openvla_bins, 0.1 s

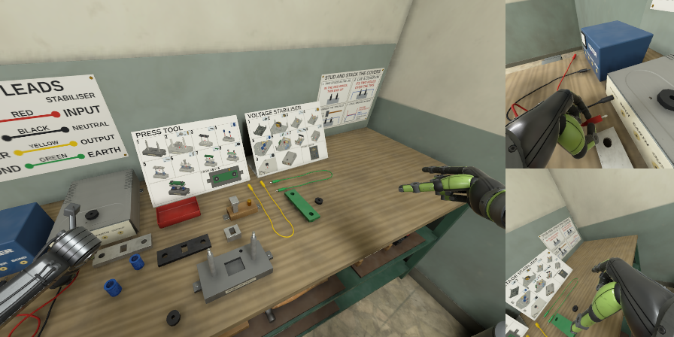R 372 23 454, -50 -2 87, 82 -34 47, 72, tips 15 -12 123, 15 106 124, 6 43 74, -10 40 66, -21 39 60. L -496 272 581, -11 43 89, 91 -33 27, 2, tips 18 -34 107, 19 -56 108, 7 -45 63, -10 -43 56, -22 -42 51. Base. Camera 602, 0 -81 -59

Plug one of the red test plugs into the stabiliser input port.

128 128 128 128 128 128 189 128 128 128 128 128 128 128 128 128 128 128 128 128 128 128 128 128 131 126 129 127 0 128 128 128 128 128 128 128 128 128 128 128 128 128 128 128 128 128 128
